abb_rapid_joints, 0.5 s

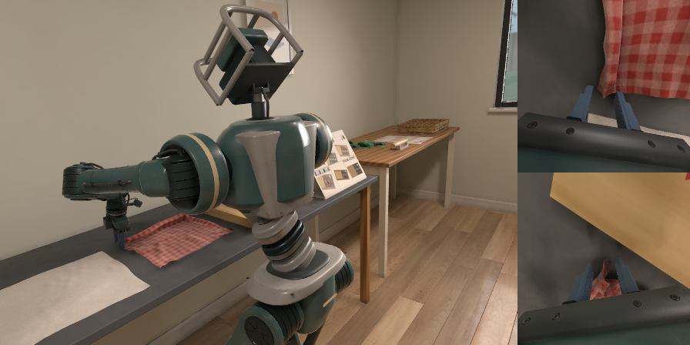R joints 78 29 -93 70 -104 59 92, 620 -152 840, 31 15 -94, -69 -65 -33, 36. L joints 86 26 -110 68 -95 58 128, 609 183 822, 24 0 -97, -96 13 -23, 36. Torso joints 383. Base. Camera -569 630 1336, 68 -69 -25, -73 -68 -8
T_ROB_R: MoveAbsJ [78.0,29.3,-92.9,70.3,-103.8,59.1,92.1], vmax, fine, tool0;
T_ROB_R: g_MoveTo 36.3;
T_ROB_L: MoveAbsJ [86.4,26.5,-110.3,67.5,-94.7,58.4,127.6], vmax, fine, tool0;
T_ROB_L: g_MoveTo 35.7;
Set_torso [382.7];
Set_base [0.0,0.0,0.0];

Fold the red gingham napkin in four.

T_ROB_R: MoveAbsJ [82.9,28.2,-92.9,70.8,-101.7,66.8,86.8], vmax, fine, tool0;
T_ROB_R: g_MoveTo 42.3;
T_ROB_L: MoveAbsJ [90.8,27.7,-108.6,69.4,-91.9,64.2,123.5], vmax, fine, tool0;
T_ROB_L: g_MoveTo 42.7;
